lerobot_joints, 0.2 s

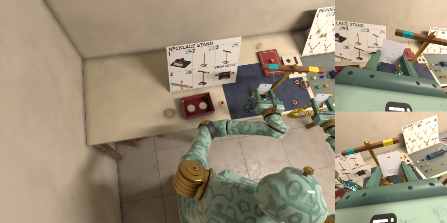R joints 49 48 -43 116 42 -60 -123, 596 -197 1165, 90 31 -32, 33 -94 0, 55. L joints 55 2 -59 103 26 -138 -68, 553 50 1154, 88 34 -33, 34 -94 -6, 55. Torso joints 401. Base. Camera -20 299 2109, 31 13 -94, 38 -93 0
{"right_j1.pos": 49.3, "right_j2.pos": 47.9, "right_j3.pos": -42.5, "right_j4.pos": 116.5, "right_j5.pos": 42.5, "right_j6.pos": -59.7, "right_j7.pos": -123.3, "right_grip.pos": 50, "left_j1.pos": 54.6, "left_j2.pos": 2.1, "left_j3.pos": -59.4, "left_j4.pos": 103.1, "left_j5.pos": 25.8, "left_j6.pos": -137.8, "left_j7.pos": -67.8, "left_grip.pos": 50, "t1.pos": 400.5, "forward.pos": 0.0, "left.pos": 0.0, "turn_left.pos": 0.0}

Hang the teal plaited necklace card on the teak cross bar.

{"right_j1.pos": 49.4, "right_j2.pos": 48.0, "right_j3.pos": -42.5, "right_j4.pos": 116.6, "right_j5.pos": 42.6, "right_j6.pos": -59.7, "right_j7.pos": -123.3, "right_grip.pos": 41, "left_j1.pos": 53.9, "left_j2.pos": -5.8, "left_j3.pos": -60.4, "left_j4.pos": 98.5, "left_j5.pos": 23.6, "left_j6.pos": -140.4, "left_j7.pos": -64.5, "left_grip.pos": 41, "t1.pos": 400.1, "forward.pos": 0.0, "left.pos": 0.0, "turn_left.pos": 0.0}
